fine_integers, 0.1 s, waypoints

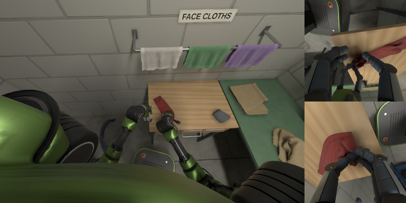R 399 -23 856, 17 -3 -98, -97 15 -18, 0, tips 0 -6 146, 12 7 147, -12 6 148. L 388 104 896, 9 -28 -96, 99 8 7, 34, tips 0 26 145, 12 -25 147, -12 -25 147. Base. Head 14 60. Camera 96 17 1638, 49 12 -87, 24 -97 0
39897,-2315,85646,-19621,22931,-2022,0,0,-574,14611,1151,683,14715,-1152,618,14762,38791,10417,89600,19622,20977,-2076,3430,0,2637,14537,1152,-2508,14682,-1151,-2498,14698,0,0,0,2434,10464

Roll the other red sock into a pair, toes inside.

41092,-2340,86346,-20974,23785,481,0,0,2369,12738,1152,-1596,13479,-1152,-1714,13433,35727,9226,89583,18126,20515,221,3380,0,2641,14533,1152,-2519,14676,-1151,-2509,14693,12,-39,-1,2485,10473
